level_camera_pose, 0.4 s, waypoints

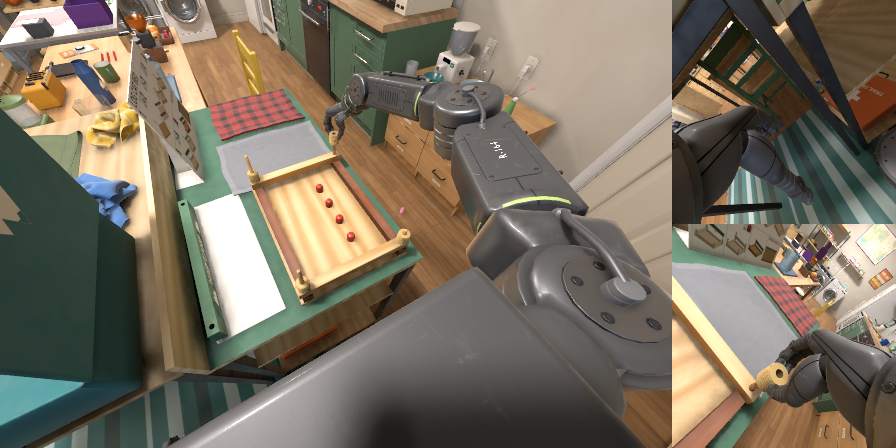R -3 469 669, -2 100 2, -67 -3 74, 22, tips 13 20 104, 21 56 105, 5 54 105, -9 36 47, -18 35 42. L -324 715 -143, 0 100 0, 47 0 -88, 81, tips 13 10 103, 18 -89 104, 3 -90 105, -11 -90 102, -24 -88 86. Base. Camera 1435, 0 83 56, 100 0 0
R499617417498600502433497574022t500500500i500500500m500500500r500500500l500500500 L419679214500600500547500412081t500500500i500500500m500500500r500500500l500500500 B500500500

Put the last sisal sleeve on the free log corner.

R499620417498600503433497574007t501514496i498491497m500495498r500499500
